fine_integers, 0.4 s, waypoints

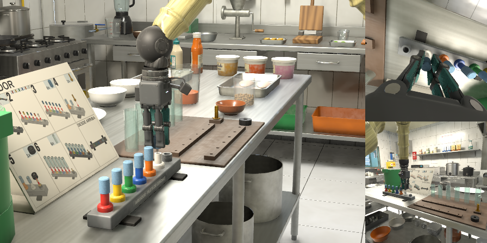R 770 -114 988, -1 1 -100, 40 92 0, 18. Base. Camera 803 1325 1388, -6 -97 -24, -100 7 -1
76963,-11365,98847,-6336,-30672,-101,1790,0,0,0

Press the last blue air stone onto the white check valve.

76872,-11263,96624,-6320,-30638,-202,106,6,6,2
